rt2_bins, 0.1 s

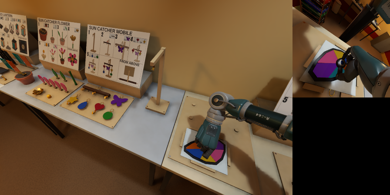R 435 -115 10, 0 -2 -100, -100 10 -1, 18, tips 16 24 106, 17 69 107, 7 45 63, -10 43 56, -22 42 51. Base. Camera 129 30 543, 65 28 -70, 40 -92 0

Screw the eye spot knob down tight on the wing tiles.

0 128 127 128 128 127 83 248 128 128 128 128 128 128 128 128 128 128 128 128 128 128 128 128 128 128
